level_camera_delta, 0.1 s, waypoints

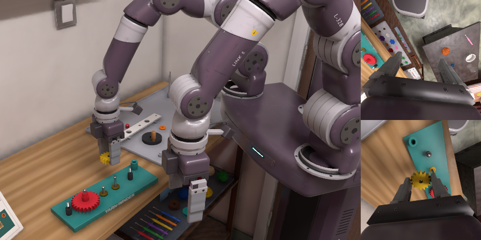R -174 637 925, 0 100 1, 63 1 -78, 51. L 33 510 600, 0 100 0, 36 0 -93, 94. Base. Camera 743, 2 48 87, 100 -5 0

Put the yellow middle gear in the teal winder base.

R498520451499490500488 L500500500500500500500 B500500501
